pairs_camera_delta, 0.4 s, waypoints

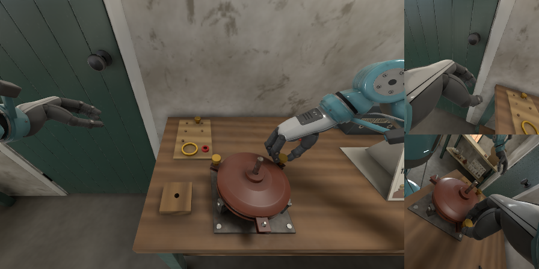R 205 56 394, 0 73 68, -100 -5 5, 17, tips 16 29 124, 24 62 126, 6 61 125. L -278 -41 402, 63 18 76, 57 56 -60, 34, tips 15 -22 124, 23 -72 126, 6 -71 126. Base. Head 0 43. Camera 414, 0 -73 -68

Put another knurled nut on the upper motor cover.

R: position x=+0 y=+3 z=+2 rotation rx=+0.0 ry=+22.5 rz=+21.1 grip=-15 thumb thumb_x=+2 thumb_y=+16 thumb_z=-4 index index_x=-2 index_y=-9 index_z=-3 middle middle_x=+0 middle_y=-7 middle_z=-3 | L: position x=+0 y=+0 z=-1 thumb thumb_x=+0 thumb_y=+0 thumb_z=+0 index index_x=+0 index_y=+0 index_z=+0 middle middle_x=+0 middle_y=+0 middle_z=+0 | head pan=-0.1 tilt=-0.1
